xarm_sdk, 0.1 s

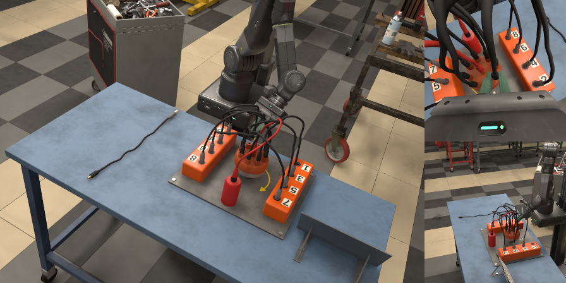R 418 231 171, 60 -23 -76, -36 -93 0, 14. Base. Camera 1569 529 1028, -73 -29 -62, -46 88 14
arm.set_servo_cartesian([417.8, 231.0, 171.0, 180.0, -40.1, -21.0])
arm.set_gripper_position(108)
base.move(0.0, 0.0, 0.0)

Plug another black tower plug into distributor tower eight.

arm.set_servo_cartesian([426.6, 228.1, 169.5, 179.9, -40.3, -20.7])
arm.set_gripper_position(0)
base.move(0.0, -0.1, 0.0)
